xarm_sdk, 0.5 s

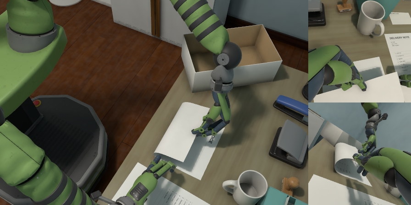R 711 -58 21, 16 54 -83, 22 80 56, 0, tips 54 104 113, 23 92 144, 6 92 144. L 743 122 82, -46 -54 -70, -84 3 53, 0, tips 17 -42 145, 14 -54 145, 6 -35 69. Camera 865 -338 909, -28 49 -82, 88 48 -2
right.set_servo_cartesian([711.3, -58.3, 21.5, 145.7, 0.4, 164.3])
right.set_gripper_position(0)
right.move_thumb(53.7, 103.5, 112.8)
right.move_index(22.9, 91.6, 143.6)
right.move_middle(6.2, 92.0, 143.7)
left.set_servo_cartesian([743.1, 121.7, 82.1, 142.7, -28.1, -72.2])
left.set_gripper_position(0)
left.move_thumb(16.5, -42.2, 144.6)
left.move_index(14.4, -54.3, 144.7)
left.move_middle(6.4, -34.6, 68.6)

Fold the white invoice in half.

right.set_servo_cartesian([694.8, -62.2, 65.8, 147.8, 0.3, 166.3])
right.move_thumb(53.6, 103.7, 112.8)
right.move_index(23.1, 91.8, 143.3)
right.move_middle(6.2, 91.4, 143.8)
left.set_servo_cartesian([786.3, 121.2, 52.3, 143.1, -28.1, -72.3])
left.move_thumb(15.6, -51.5, 143.0)
left.move_index(15.8, -42.4, 140.0)
left.move_middle(6.8, -35.0, 66.4)
